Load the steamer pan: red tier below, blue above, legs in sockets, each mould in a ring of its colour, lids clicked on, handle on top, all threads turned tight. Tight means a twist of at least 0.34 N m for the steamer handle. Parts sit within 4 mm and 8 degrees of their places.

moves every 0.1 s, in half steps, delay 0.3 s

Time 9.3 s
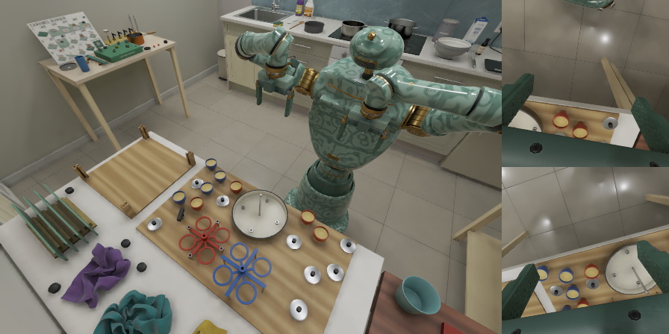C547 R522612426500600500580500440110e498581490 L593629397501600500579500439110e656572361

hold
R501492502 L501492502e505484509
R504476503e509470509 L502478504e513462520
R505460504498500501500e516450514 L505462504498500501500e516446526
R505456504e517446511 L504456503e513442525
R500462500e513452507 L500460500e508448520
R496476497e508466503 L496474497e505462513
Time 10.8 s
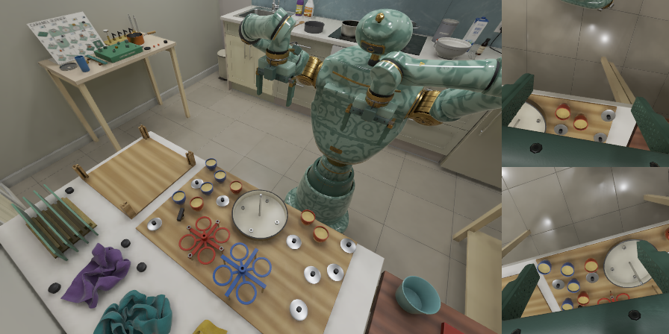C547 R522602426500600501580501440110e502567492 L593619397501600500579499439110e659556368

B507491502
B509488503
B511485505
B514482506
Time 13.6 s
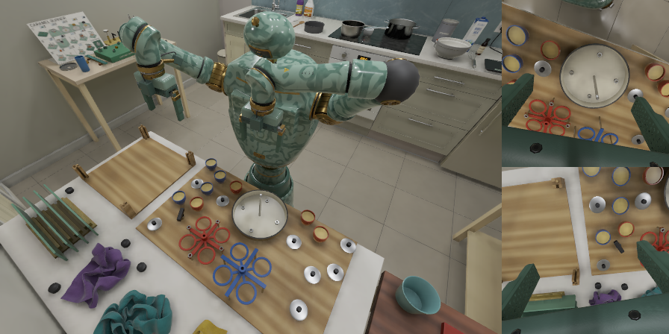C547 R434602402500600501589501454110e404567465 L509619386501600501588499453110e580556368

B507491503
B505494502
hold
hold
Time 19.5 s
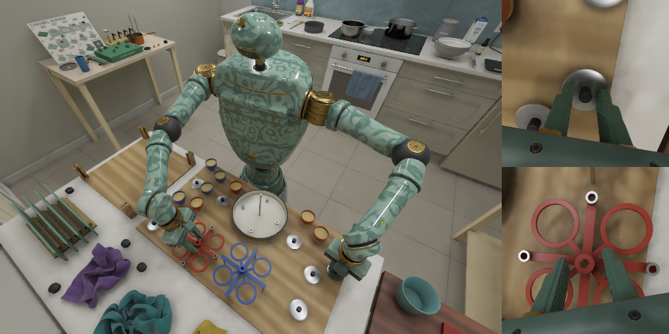C547 R460679329541591489475500403035e430620407 L570686311500600500574500433013e615608364

R500484500 L500484504
R501464502 L497470511500502500500
R505436506 L491454534500508500500
R512416510 L485444557500516500500
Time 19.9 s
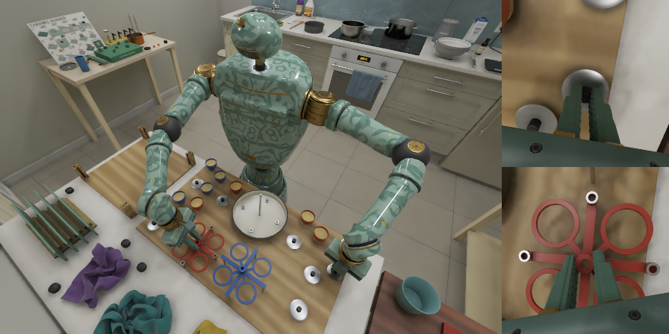C547 R460678329541591489475500403019e430620407 L570686311500600500574500433010e615608364

R526422516500498500500 L480444575500520500500
R541440524 L479454585500520500500
R559450535502496499500 L477464586503522501500
R573454546502494499500 L479474581503520501500
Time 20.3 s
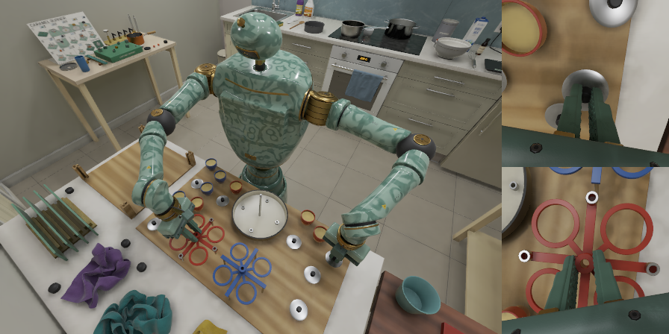C547 R462664330541591489475500403019e426613408 L568675320500600499568499427010e619606368

R584456549499494498500e491490505 L486490559502514499500
R587460550499496498500 L492502536502510499500
R584468549502496499500 L495506516
R587474550502494499500 L498502505
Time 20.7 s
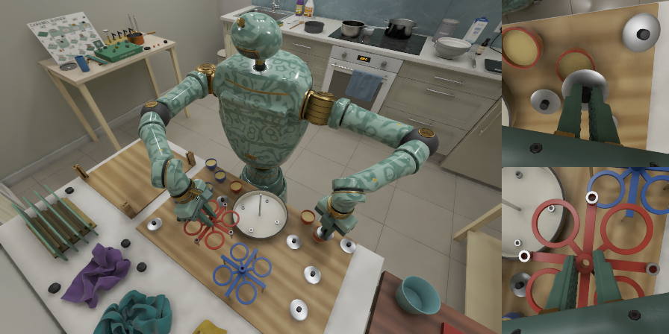C547 R476653339541591491478500402019e423607409 L563668337500600499557499418010e625607375

R587482550500494500500
R584490549500494500500
R561498536
R536506522
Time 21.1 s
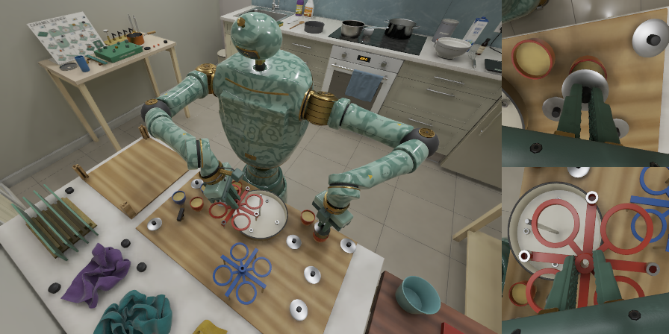C547 R495647350541591492481500402019e424605409 L563669340500600500554500416010e626607375

R514506511499498498500
hold
hold
hold
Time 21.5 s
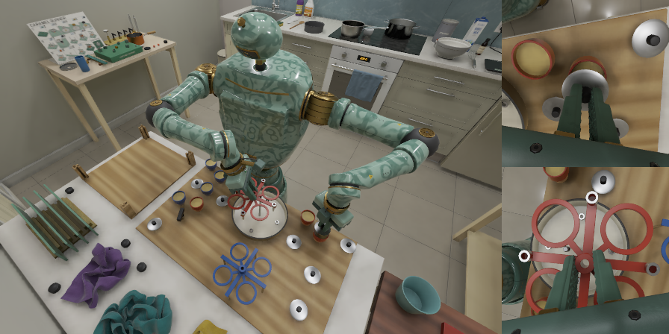C547 R507647357541591493484500401019e428605407 L563669340500600500554500416010e626607375

hold
hold
L501500502
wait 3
R508500507
R517502516
R524506524
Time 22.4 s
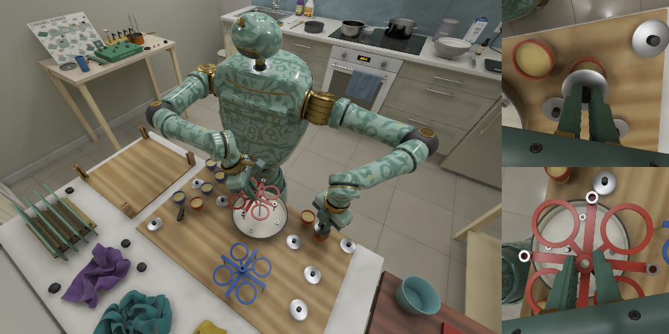C547 R507647357542591493484500401019e428605407 L563669340500600500554500416010e626607376

R526508525
R518510518
R508514507
R501514502
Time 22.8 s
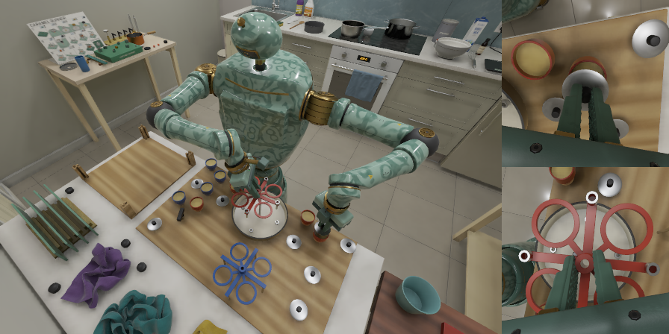C547 R510648360542591493484500401019e429606407 L563669340500600500554500416010e626607376

R498512501
R498508501
hold
hold
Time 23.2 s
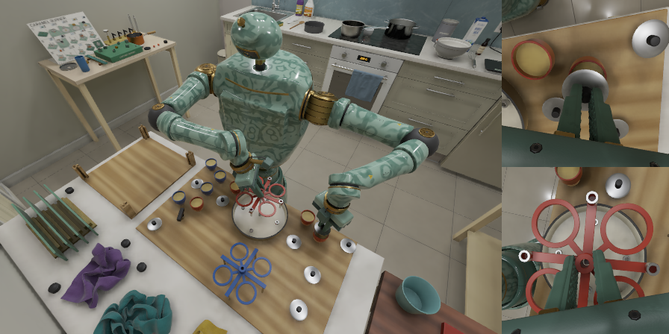C547 R512651362542591493484500401019e429608406 L563669340500600500554500416010e626607376

R501498502
R501500502 L501502502
R501512502 L503512501
R500530500 L504524500
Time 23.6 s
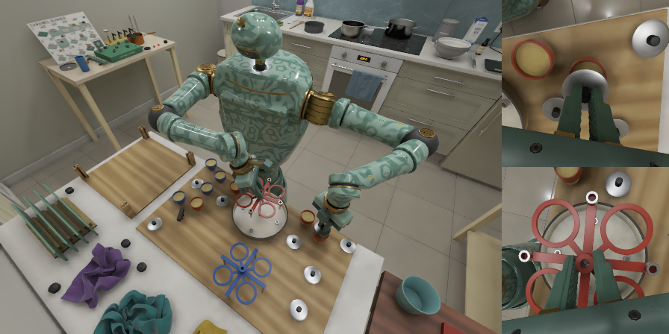C547 R512652362542590493484500401019e429608407 L563669340500600500554500416010e626607376

R500552500 L504530500
R498570501 L504530500
R498576501 L503526501
R500568500 L500520500
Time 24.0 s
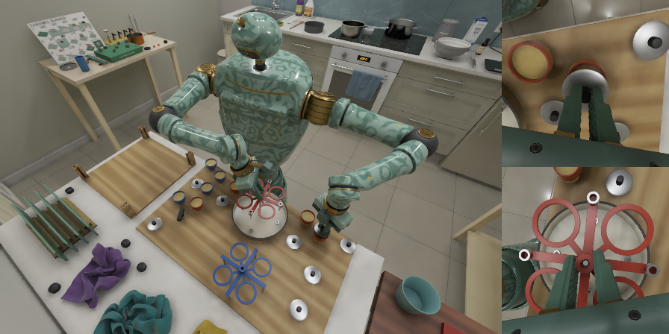C547 R512655362542591493484500401019e429610407 L563672340500600500554500416010e626608376

R501550502
R500532500 L501514502
R499522498
R500516500
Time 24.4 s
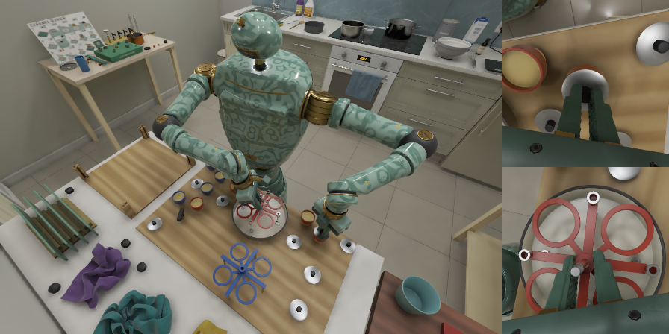C547 R512671362542590493484500401019e429619407 L564677340500600500554500416010e626608375

hold
hold
R499510498503500501500
R499506498503498501500
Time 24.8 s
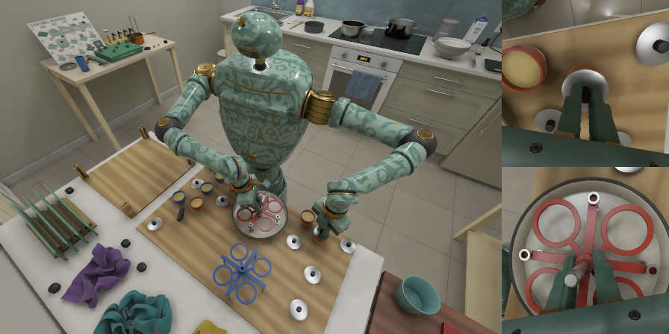C547 R513675362542590493485499401019e430622408 L564677340500600499554499416010e626608376

R499502498503498501500
R500494500501498502500
R500496500
R499504498e501510502
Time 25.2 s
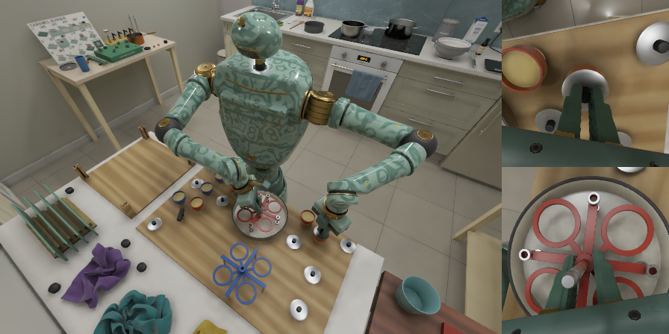C547 R513676362543590494487500401019e430622407 L564677340500600500554500416010e626609375

R499508498
R500508500
hold
hold
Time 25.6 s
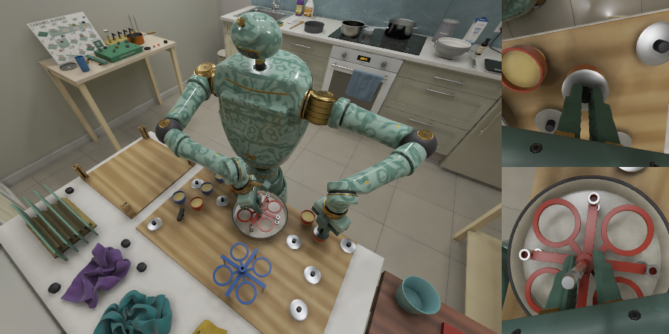C547 R512676362542591494488500401019e430623407 L564677340500600500554500416010e626609376

R499502498501500502520 L501506502
R499500498 L501500502
R500484500500500500500 L500498500
R501462502 L498496501
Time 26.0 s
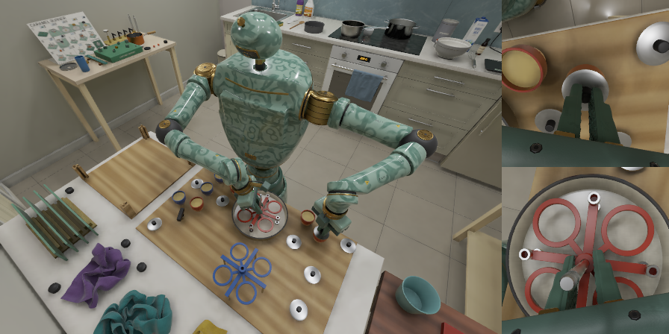C547 R512677362542590494488500401025e430624408 L564677340500600500554500416010e626609376

R501434502 L499484503
R499412503500500500493 L499466503
R496402505 L494446505
R490408507501500502500 L484434513500502500500
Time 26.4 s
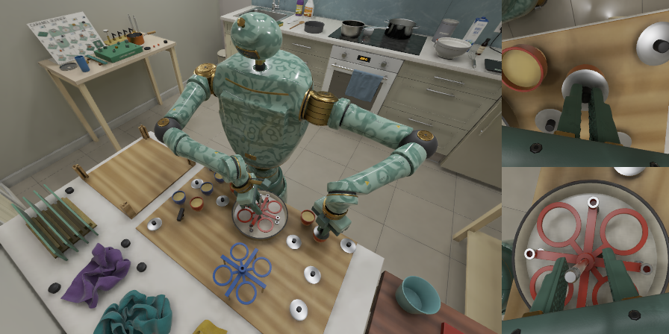C547 R512672362542591495488500401039e430622407 L564676340500600500554500416010e626609375

R481436512502502504500 L465442527500504500500
R470468520501502506500 L444458540500506500500e474474471
R445498533501502511500 L427474551500508500500e461468459
R424516544503504514500 L419488557502508499500e449468450
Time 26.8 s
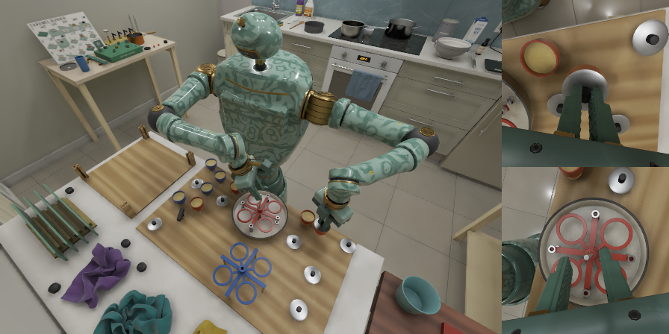C547 R511651363541591494487500401032e428609407 L561664342500600500553500415010e626607376

R414528551504506516500 L418496558502508499500e437472447
R410532553504506516500 L418498558501508502500e427472450
R411532555505504518500 L421504557501508502500e423474452
R410532556505504518500 L426510554501506502500e421478455
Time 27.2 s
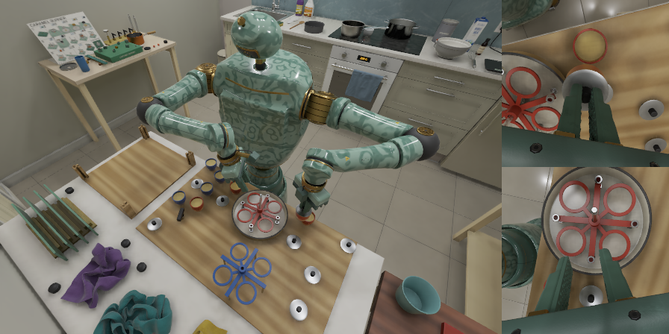C547 R497652371533594494484500401032e419605411 L545660353501600500548499412010e618601367

R410534556505506518500 L448516538501504502500
R410536556505506518500 L470518520501504502500
R411536555505504518500 L487510509
R412534552505504518500 L497502504
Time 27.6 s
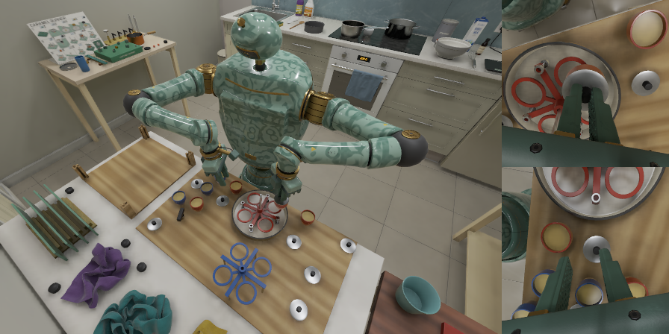C547 R477659382521598496481500402032e405604421 L528661365501600500544500410010e601595356

R413536554505506518500
R422538549506504515500
R445536533504502512500
R469530518502502508500
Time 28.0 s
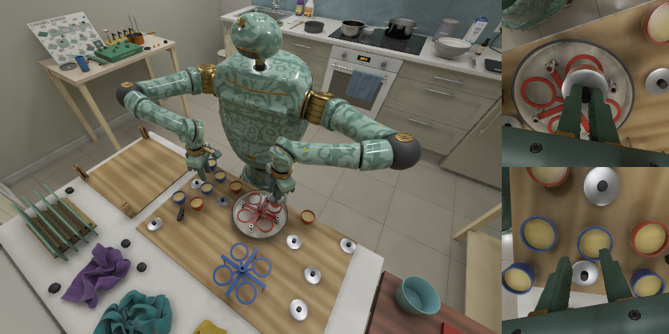C547 R457667394508600498477500403032e394603434 L525663367500600500542500409010e596595354

R487516509
hold
R500500500 L500498500
hold
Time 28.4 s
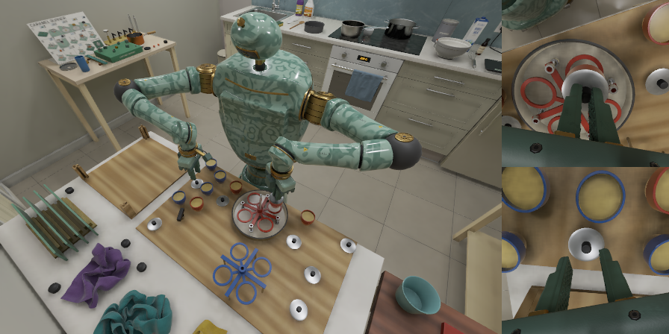C547 R446674400500600500475500403032e389604442 L525663367500600500542500409010e596595354

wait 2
L499510503
L496522502
L498534501
L498540501
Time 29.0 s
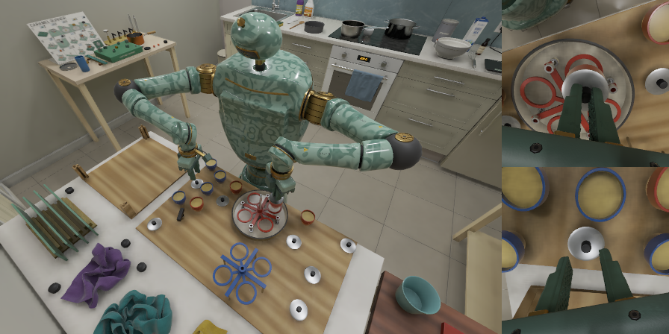C547 R446674400500600500475500403032e389604442 L525664367500600500542500409010e596595354

L499532503
L501520502500500500522
hold
L501502502
